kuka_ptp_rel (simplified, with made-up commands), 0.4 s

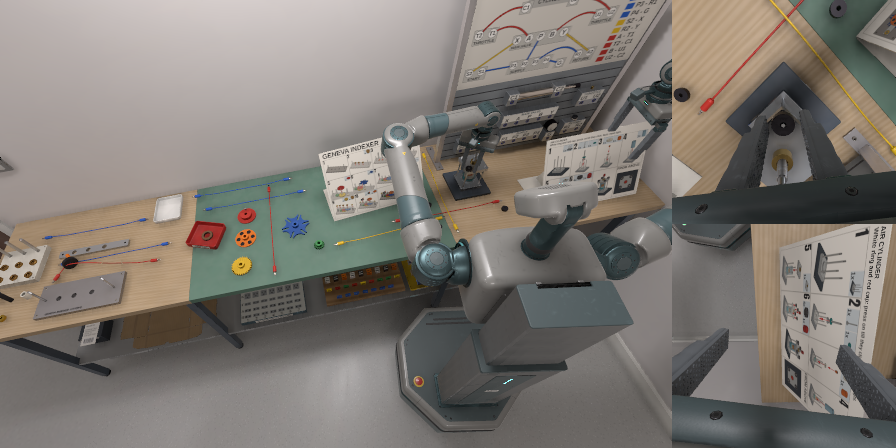R joints 141 65 -112 99 -65 111 -56, 487 -465 345, 0 0 -100, 100 1 0, 128. L joints 103 12 -93 90 -78 90 -129, 593 -25 154, 0 0 -100, 45 89 0, 38. Torso joints 604. Base. Camera -381 449 1192, 58 6 -82, -1 -100 -8

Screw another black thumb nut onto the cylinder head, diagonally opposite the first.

L: PTP_REL {A1 1.78, A2 -0.83, A3 0.98, A4 -0.73, A5 1.78, A6 1.35, A7 2.79}
